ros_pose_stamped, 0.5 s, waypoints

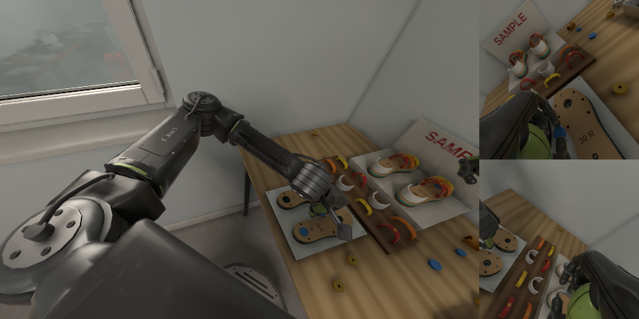R 459 -301 252, 0 -1 -100, 76 65 -1, 10, tips 17 29 106, 17 65 108, 7 44 74, -10 40 66, -21 39 60. L 381 -87 63, 0 0 -100, -70 72 0, 7, tips 17 -31 107, 18 -61 108, 7 -44 67, -10 -41 60, -21 -40 54. Base. Head 29 49. Camera 91 35 534, 58 32 -75, 48 -88 0
right_pose: {position: {x: 0.4587, y: -0.3009, z: 0.2520}, orientation: {x: -0.418, y: -0.909, z: 0.005, w: 0.000}}
right_gripper: {position: 0.0103}
right_thumb: {thumb_x: 0.0173, thumb_y: 0.0290, thumb_z: 0.1061}
right_index: {index_x: 0.0175, index_y: 0.0651, index_z: 0.1076}
right_middle: {middle_x: 0.0066, middle_y: 0.0435, middle_z: 0.0738}
right_ring: {ring_x: -0.0100, ring_y: 0.0404, ring_z: 0.0657}
right_little: {little_x: -0.0213, little_y: 0.0390, little_z: 0.0598}
left_pose: {position: {x: 0.3810, y: -0.0873, z: 0.0631}, orientation: {x: 0.376, y: -0.927, z: -0.002, w: 0.000}}
left_gripper: {position: 0.0067}
left_thumb: {thumb_x: 0.0171, thumb_y: -0.0306, thumb_z: 0.1066}
left_index: {index_x: 0.0182, index_y: -0.0608, index_z: 0.1080}
left_middle: {middle_x: 0.0067, middle_y: -0.0438, middle_z: 0.0671}
left_ring: {ring_x: -0.0098, ring_y: -0.0414, ring_z: 0.0595}
left_little: {little_x: -0.0212, little_y: -0.0400, little_z: 0.0541}
base: {forward: 0.0000, left: 0.0000, turn_left: 0.000}
head: {pan: 0.500, tilt: 0.851}

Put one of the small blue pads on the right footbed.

right_pose: {position: {x: 0.4589, y: -0.3011, z: 0.2519}, orientation: {x: -0.418, y: -0.909, z: 0.005, w: 0.000}}
right_gripper: {position: 0.0107}
right_thumb: {thumb_x: 0.0173, thumb_y: 0.0293, thumb_z: 0.1057}
right_index: {index_x: 0.0175, index_y: 0.0650, index_z: 0.1074}
right_middle: {middle_x: 0.0065, middle_y: 0.0436, middle_z: 0.0740}
right_ring: {ring_x: -0.0100, ring_y: 0.0404, ring_z: 0.0659}
right_little: {little_x: -0.0211, little_y: 0.0390, little_z: 0.0597}
left_pose: {position: {x: 0.4051, y: -0.1445, z: 0.0613}, orientation: {x: 0.384, y: -0.923, z: -0.002, w: 0.001}}
left_gripper: {position: 0.0000}
left_thumb: {thumb_x: 0.0171, thumb_y: -0.0332, thumb_z: 0.1056}
left_index: {index_x: 0.0189, index_y: -0.0566, index_z: 0.1057}
left_middle: {middle_x: 0.0067, middle_y: -0.0438, middle_z: 0.0665}
left_ring: {ring_x: -0.0099, ring_y: -0.0417, ring_z: 0.0593}
left_little: {little_x: -0.0209, little_y: -0.0400, little_z: 0.0541}
base: {forward: 0.0000, left: 0.0001, turn_left: 0.000}
head: {pan: 0.498, tilt: 0.850}
